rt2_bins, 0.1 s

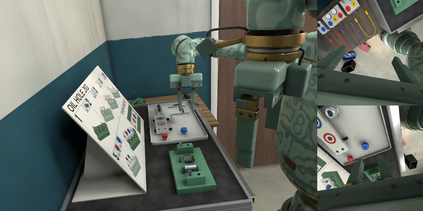R 447 -171 1069, 6 26 -96, -98 19 -1, 33. L 418 272 1204, 1 0 -100, -71 -70 0, 110. Base. Camera 577 545 1388, -4 -92 -39, -99 8 -9

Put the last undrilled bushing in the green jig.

0 128 121 126 136 126 115 180 128 128 128 128 128 128 0 128 128 128
